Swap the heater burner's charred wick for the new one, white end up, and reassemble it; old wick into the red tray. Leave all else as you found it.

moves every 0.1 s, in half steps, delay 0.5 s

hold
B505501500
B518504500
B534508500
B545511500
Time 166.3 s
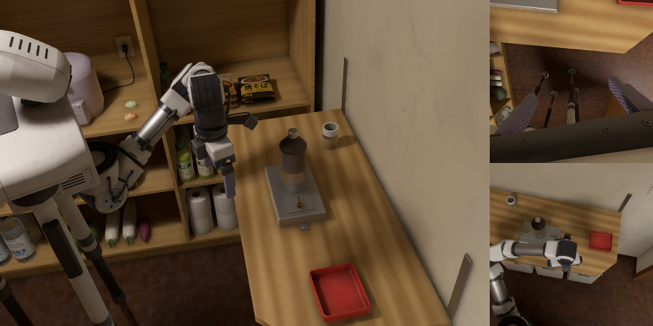C541 R470688455500600500543500410110e450672532

B545512500
B535509500
B517505500
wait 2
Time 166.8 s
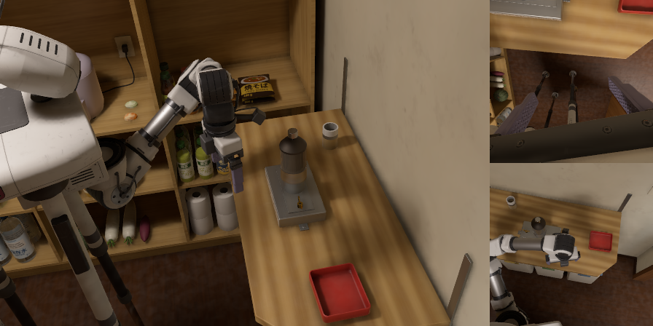C541 R476688460500600500543500410110e455672536

hold
hold
hold
hold
R518498520500506500460e495504511
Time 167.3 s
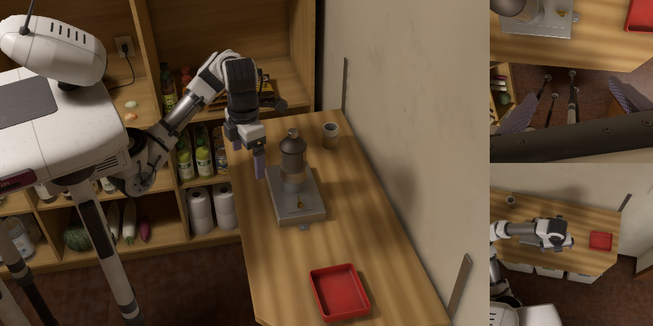C541 R485688469500600500543500410110e467672546

R539496543500512500460e483502522
R559494565500516500460e470498533
R565494576500520500460e462492532
R571494581500522500460e464490528
R571492581500522500467e469490521
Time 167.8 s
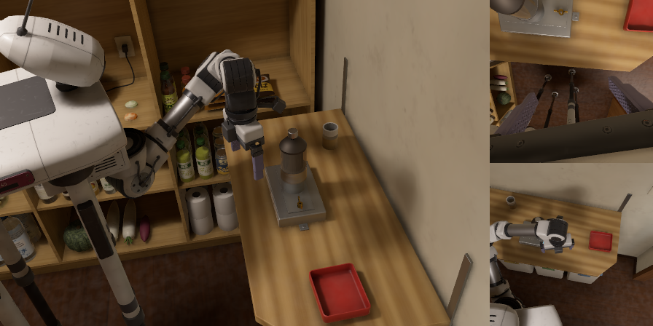C541 R485688468500600500543500410110e466672545

R571492581500522498500e476490513
R569496579502520498500e483492508
R558500567502518498500e491496505
R544502550500514498500e496498504
R525504527500508500500
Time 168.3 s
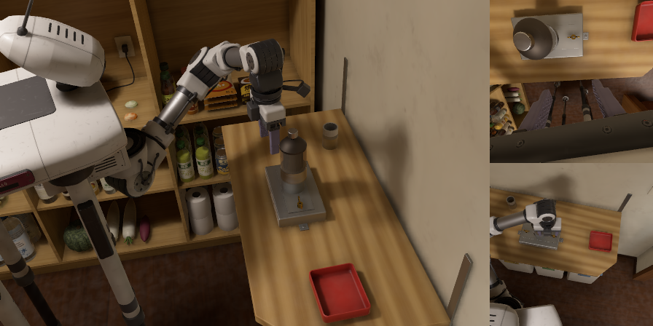C541 R501687485499600500528500404056e460671552

hold
hold
hold
hold
hold
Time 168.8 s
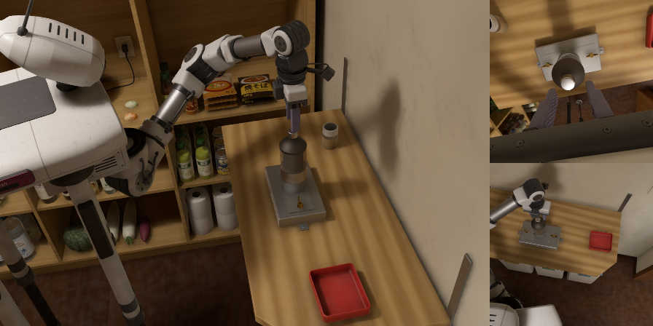C541 R515686502500600499513499401044e456670555

hold
hold
R500498498
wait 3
R492520503
R487540505500500498500
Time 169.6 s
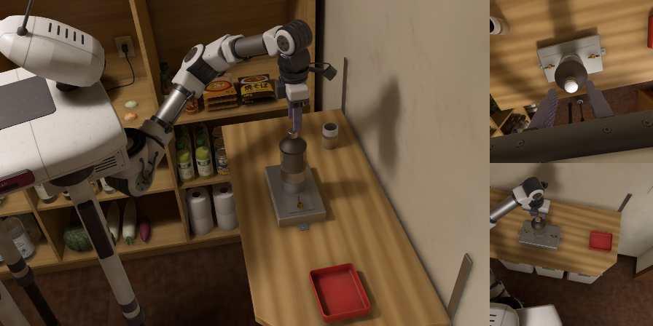C541 R515686502500600500513500401044e456670554

R490550503
R496542500
R498526500
hold
R500502500
R500500500500500500460
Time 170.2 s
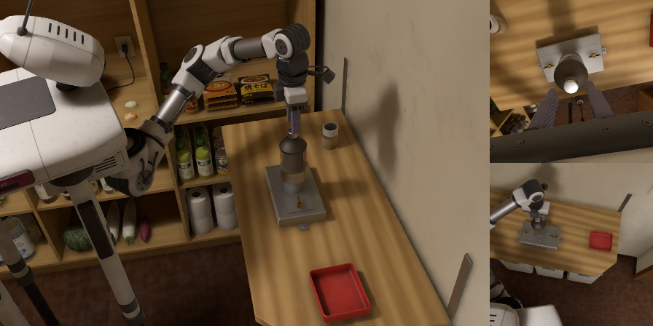C541 R514690502500600500513500401044e455672557

R502502500500500500460
R500502500500500500460
hold
R500500500500500500466
hold
hold
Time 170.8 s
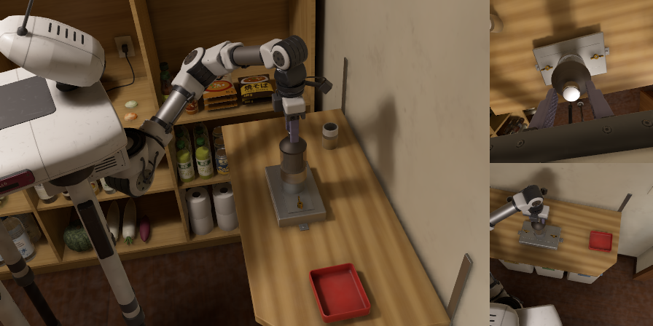C541 R514696502501600500513500401044e455675559

hold
R500474500
R500448498
R496430481
R490434463e504456462
R484468434e508462463
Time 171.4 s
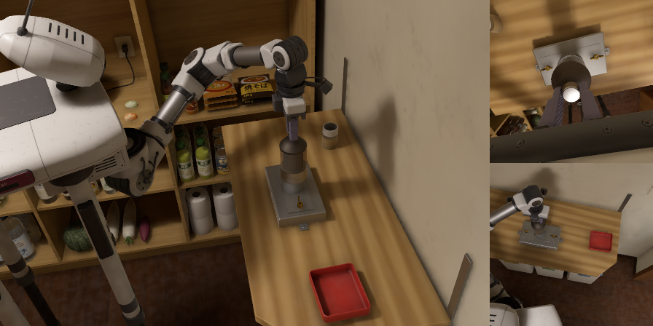C541 R514696502501600500513500401025e455675559

R480504413e516478468
R477534403e524492471
R477544403e528498471
R477550405e542514469
R477550405e552528466
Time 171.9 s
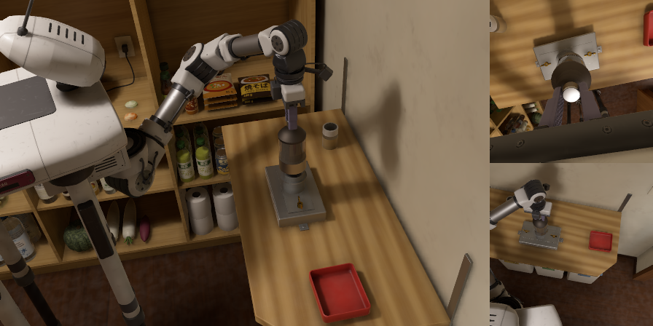C541 R513683498501600500513500401025e456669554

R479552405
R479552409
R478556411e546522455
R480562415e554538454
R484566432
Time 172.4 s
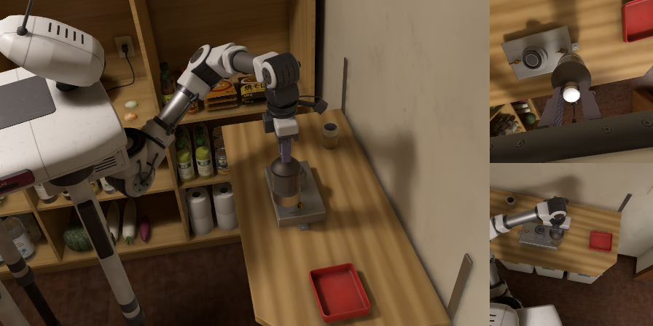C541 R507693474501600500513500401025e462667546

R488562450
R491544475
R497524490
R500514500
R500512500
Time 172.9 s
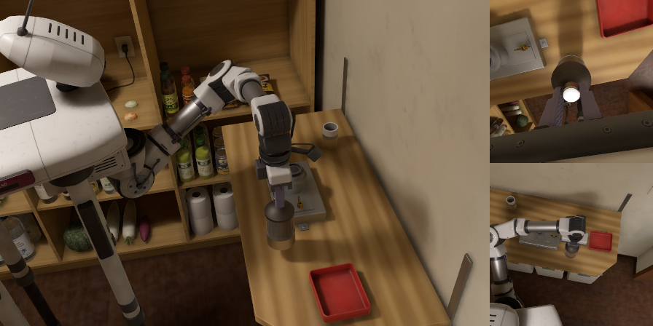C541 R502708452501600500513500401025e474673535

R500508500
R500502500
hold
hold
R500502500500502502519
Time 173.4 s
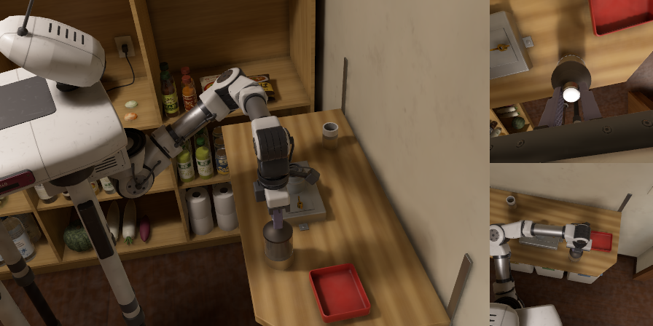C541 R500717447501600500513500401025e478677532

hold
R500502500500500500500
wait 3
R500490500
R500470500
R508458515500500500494
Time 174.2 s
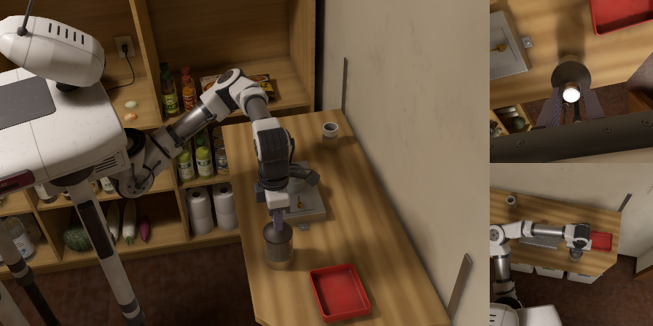C541 R501718447500600500513500401044e478678532

R523460541
R540486567
R549520580
R550552585
R549566582
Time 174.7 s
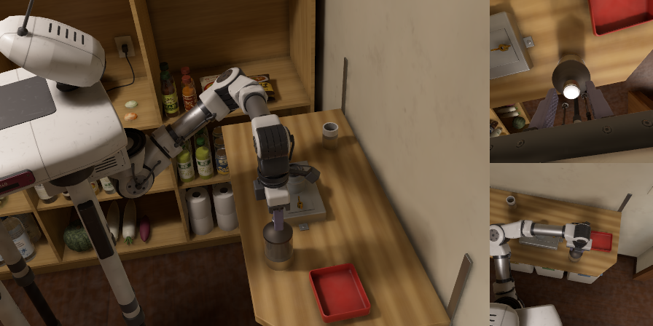C541 R501714447500600500513500401044e478677532

R547570580
R545572578
R538570567
R529562548
R517546526
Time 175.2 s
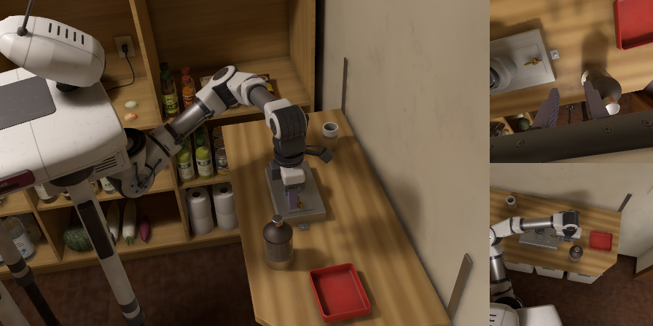C541 R511717464500600500513500401038e474681541

R507522511
hold
hold
hold
R502520500
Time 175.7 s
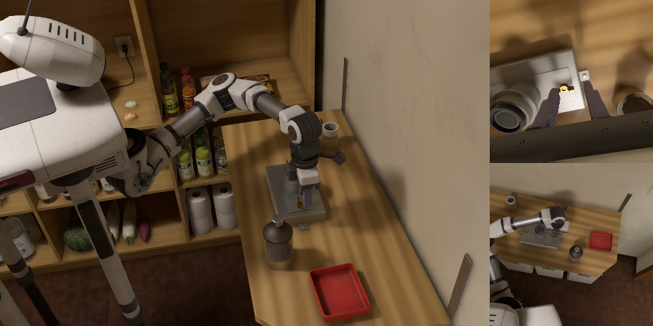C541 R521733480500600500513500401038e471692552

R502538500
R488534501
R470514500
R456500497
R453500488
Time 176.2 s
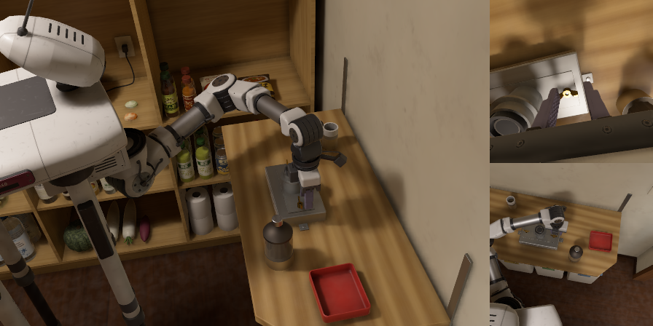C541 R521735481500600500513500401038e471694553

R470498478
R487498472
R502500468
R510500469
R525500479
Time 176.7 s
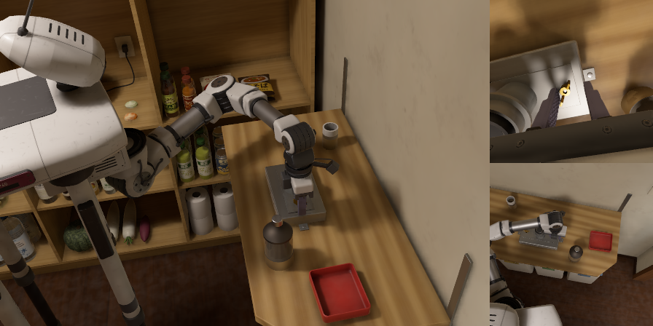C541 R515740481501600500513500401038e469696556

R537500490
R546500503
R545500511
R532500522
R513500528
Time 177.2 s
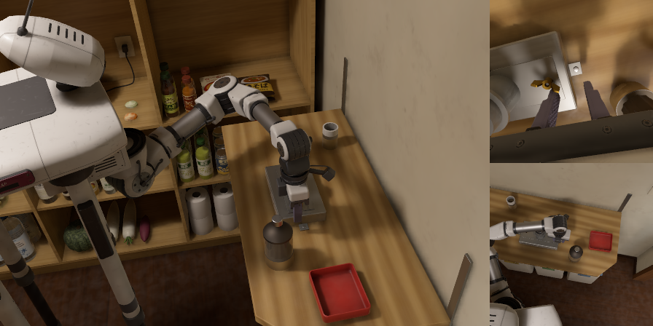C541 R514740474500600500513500401038e471695553

R498500532
R490500531
R477500523
R463500510
R454500497
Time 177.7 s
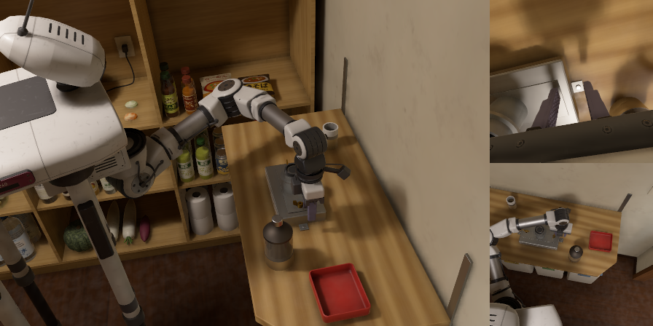C541 R523740476500600500513500401038e474696550

R455500489
R470500478
R487500472
R500500468
R510500469
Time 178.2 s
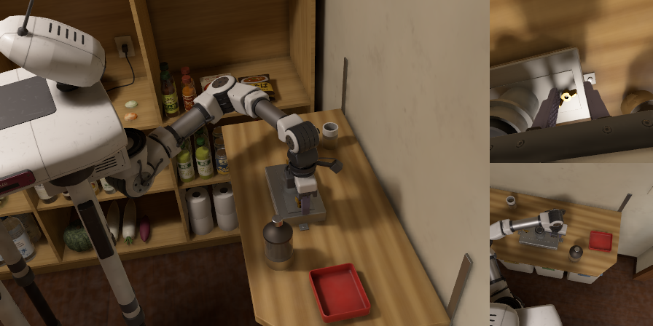C541 R518740481501600500513500401038e470696555

R525500477
R538500488
R546500503
R545500511
R532500522
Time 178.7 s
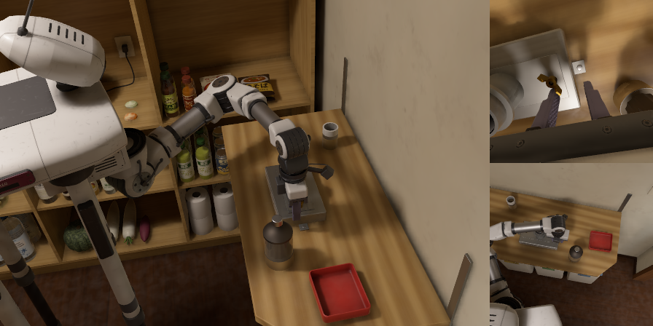C541 R513740476500600500513500401038e470695554

R513500530
R498500534
R490500531
R475500521
R463500510
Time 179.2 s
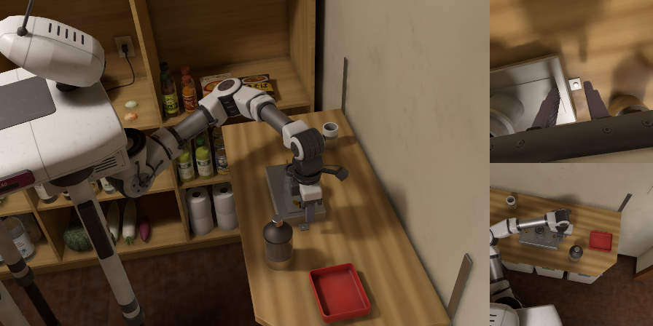C541 R522740475500600500513500401038e474696550

R456500499
R457500489
R468500478
R485500470
R500500468
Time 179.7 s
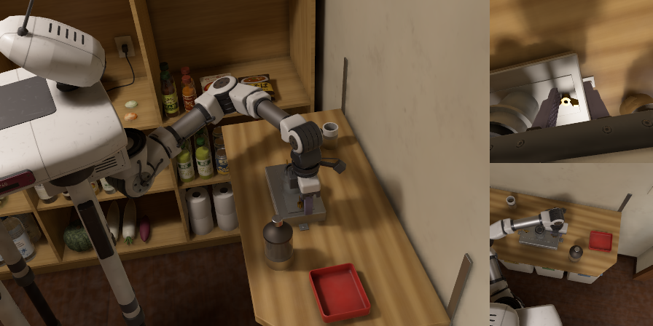C541 R520740481501600500513500401038e471696554

R512500469
R527500479
R537500490
R544500503
R543500511
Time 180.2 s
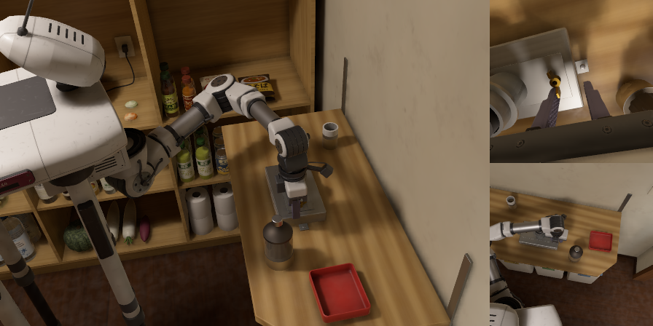C541 R513740477501600500513500401038e469695555

R532500522
R515500528
R500500532
R490500531
R475500523
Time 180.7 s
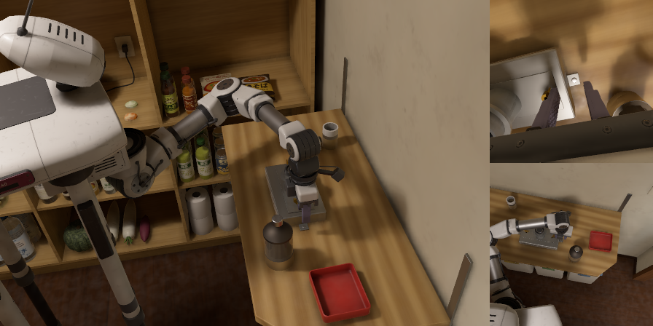C541 R520740474500600500513500401038e474695550

R461500509
R454500497
R455500489
R470500478
R487500472
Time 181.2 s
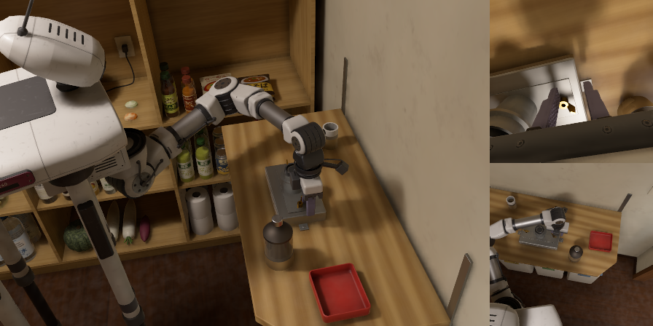C541 R522740480500600500513500401038e472696553

R502500468
R512500469
R525500479
R537500490
R544500503
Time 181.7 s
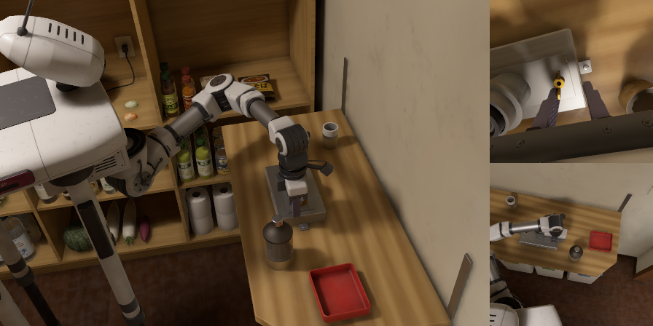C541 R513740479501600500513500401038e469695556

R545500509
R532502520
R515500528
R498500534
R490500533
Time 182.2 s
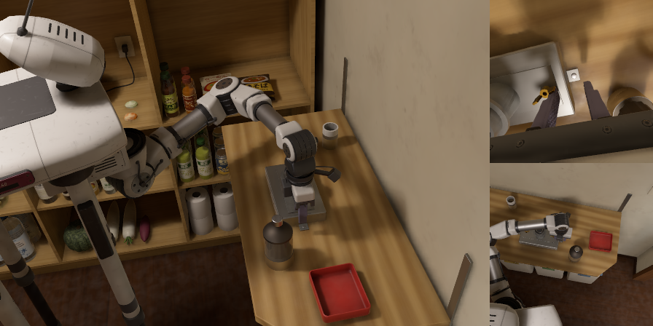C541 R518740474500600500513500401038e473695551

R475500523
R463500510
R456498497
R457498489
R472500485
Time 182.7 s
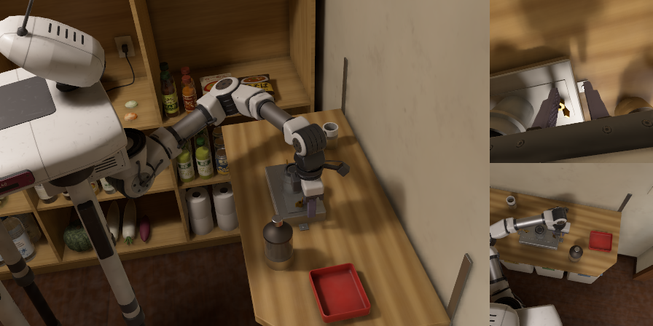C541 R522740479500600500513500401038e473696552

R488500484
hold
R500500496
hold
hold
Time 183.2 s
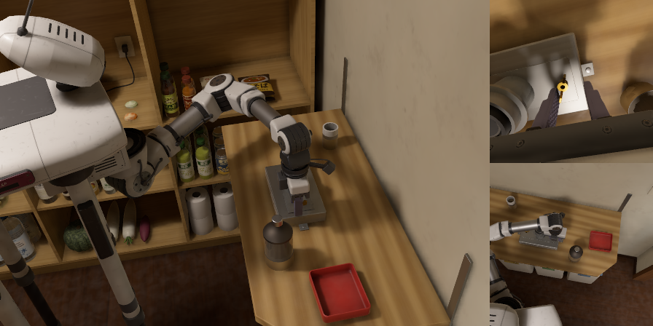C541 R513740480501600500513500401038e468695556

R505500513
R509500523
R519498526
R524498521500500500462
R519500512
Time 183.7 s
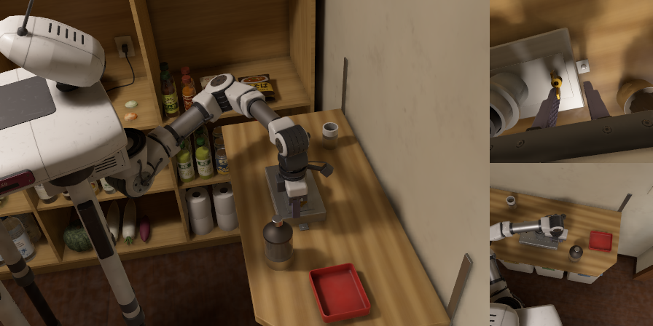C541 R513740478500600500513500401038e469695556

R507502505
hold
hold
hold
hold
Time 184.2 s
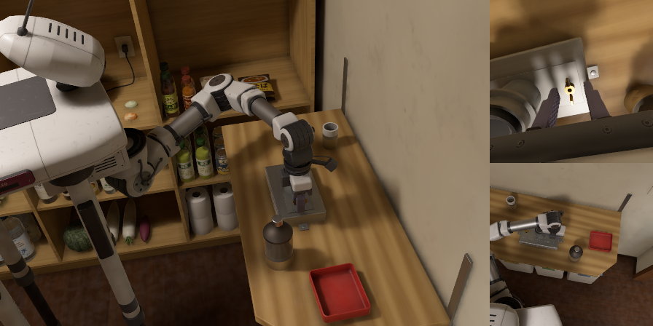C541 R517740483500600500513500401038e468696557

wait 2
R500494500
R500482500
R498458502
R489438505
R461436520
R431450534
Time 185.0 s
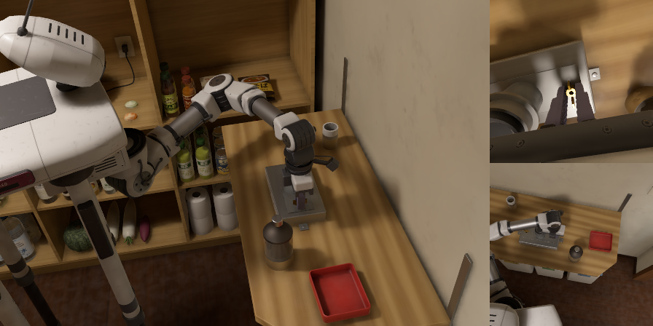C541 R517740483500600500513500401014e468696557

R410490544
R404528545e426514562
R408562543e414506560
R417576540e417508553
R436582531e439524541
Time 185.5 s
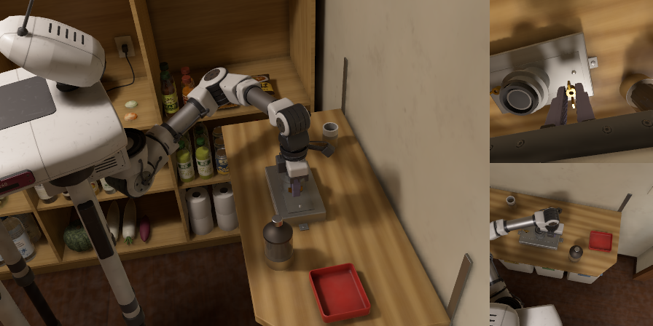C541 R512728486501600500513500401014e465691558

R459580519e464540530
R481558508e486530514
R494532503e495516505
R500516500e500508502
R500514500e500506502
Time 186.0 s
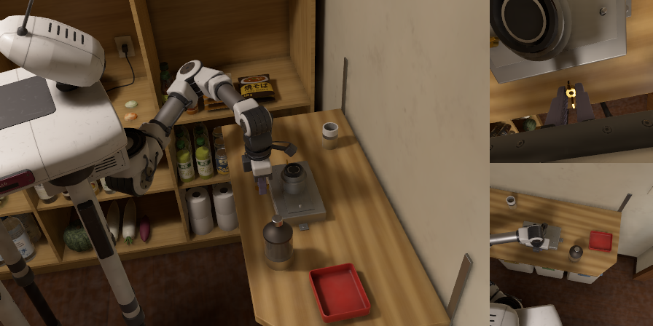C541 R490739496501600500513500401014e447691572

R500510500
hold
hold
hold
hold
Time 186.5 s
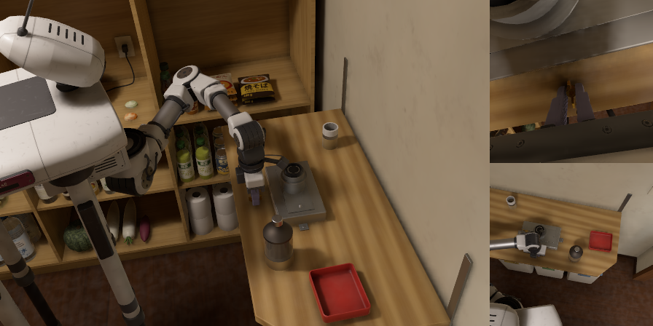C541 R487750498500600500513500401014e442698576

hold
hold
hold
R502500500500500500518
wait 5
R500490500
R500468500
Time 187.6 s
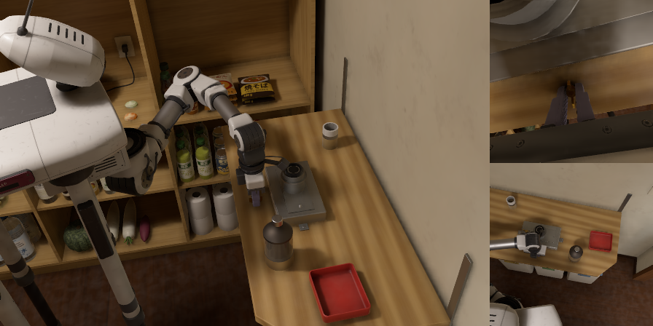C541 R487751498500600500513500401014e442698576

R507442509500500500506
R521420523
R539412541
R554416557
R564430568
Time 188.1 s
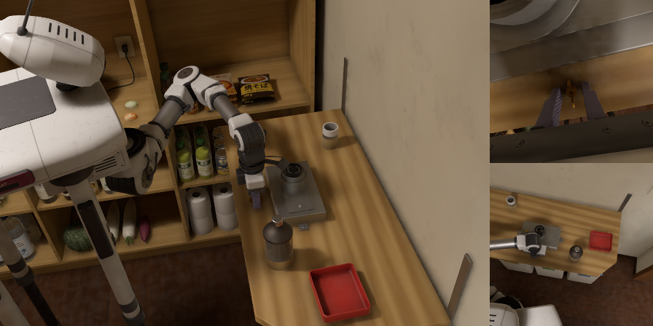C541 R487750498500600500513500401032e442698576

R569442577e491468493
R571470577e489464493
R568508573e496486498
R554544555
R530564532
